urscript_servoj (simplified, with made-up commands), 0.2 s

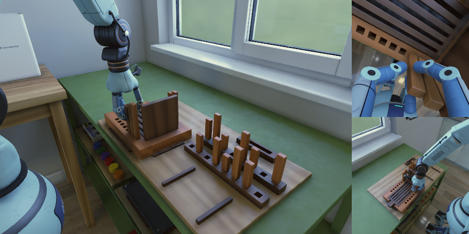R joints -21 12 131 -8 28 118, 327 125 123, 4 0 -100, -1 -100 0, 13, tips 0 -15 147, 13 7 146, -13 7 147. Torso joints 270. Base. Camera 72 -510 466, 51 72 -47, 81 -58 -2
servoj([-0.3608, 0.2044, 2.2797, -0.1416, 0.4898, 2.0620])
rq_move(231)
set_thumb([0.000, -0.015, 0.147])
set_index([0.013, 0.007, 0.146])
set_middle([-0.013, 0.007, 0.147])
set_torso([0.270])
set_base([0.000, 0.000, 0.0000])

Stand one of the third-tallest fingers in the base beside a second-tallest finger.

servoj([-0.3608, 0.2050, 2.2792, -0.1419, 0.4907, 2.0624])
rq_move(206)
set_thumb([0.000, -0.024, 0.147])
set_index([0.017, 0.014, 0.145])
set_middle([-0.017, 0.013, 0.145])
